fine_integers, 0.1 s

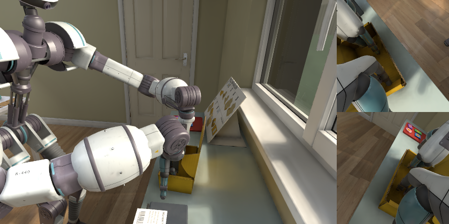R 713 -131 831, 1 -20 -98, -3 98 -20, 87, tips 22 -14 152, 22 132 152, 9 54 93. L 710 87 854, -5 57 -82, -7 82 57, 49, tips 21 -12 153, 21 -107 155, 8 -55 93. Base. Camera 858 -682 1346, -24 89 -39, 96 27 1
71317,-13132,83060,-498,31212,-3172,8654,2158,-1377,15178,2154,13202,15171,866,5433,9292,71032,8744,85363,1221,-29730,-9313,4852,2102,-1185,15288,2089,-10689,15453,842,-5466,9339,0,0,0

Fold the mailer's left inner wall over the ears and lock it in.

71211,-13372,81473,-440,31193,-4110,8886,2129,-1323,15183,2433,14381,14577,854,5307,9143,71236,9717,85221,1220,-29663,-9422,3424,2108,-1169,15287,2140,-9940,15449,830,-5447,9401,-3,9,5
